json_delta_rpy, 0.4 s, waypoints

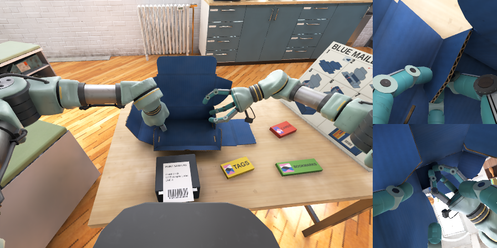R 585 -91 881, -3 89 -45, -63 34 70, 61, tips 0 -36 146, 34 20 147, -34 20 147. L 589 105 811, 44 -3 -90, 78 -49 39, 5, tips 0 11 145, 11 -6 146, -8 -2 145. Base. Head 0 44. Camera 108 -1 1282, 71 0 -70, 0 -100 0

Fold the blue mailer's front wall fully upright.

{"right": {"position": {"x": -0.3, "y": -0.4, "z": -3.8}, "rotation": {"roll": -0.1, "pitch": 0.2, "yaw": 0.0}, "grip": 0.45, "thumb": {"thumb_x": 0.0, "thumb_y": -4.7, "thumb_z": 1.0}, "index": {"index_x": 0.4, "index_y": 0.1, "index_z": 0.1}, "middle": {"middle_x": -0.3, "middle_y": 0.1, "middle_z": 0.1}}, "left": {"position": {"x": -28.5, "y": 2.3, "z": 72.8}, "rotation": {"roll": -0.1, "pitch": 5.9, "yaw": 0.0}, "grip": 0.20, "thumb": {"thumb_x": 0.0, "thumb_y": 10.5, "thumb_z": 1.0}, "index": {"index_x": 8.3, "index_y": -5.3, "index_z": 0.0}, "middle": {"middle_x": -10.8, "middle_y": -7.5, "middle_z": 1.5}}, "head": {"pan": -0.2, "tilt": 0.0}}
